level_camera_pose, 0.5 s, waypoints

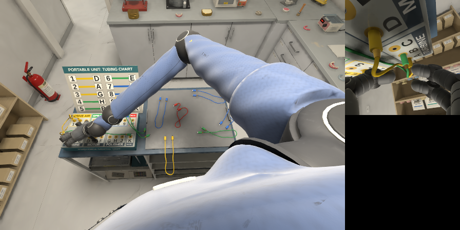R -537 802 378, -78 59 20, -43 -28 -86, 27, tips 0 -24 159, 15 24 160, -15 27 160. Base. Head -25 58. Camera 900, 0 85 52, 100 0 0
R366700344422559520457472414027t500500500i500500500m500500500 B500500500 E500500

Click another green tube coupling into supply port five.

R370694343422559520457473414024i500498500m500496499 B500500501 E501500
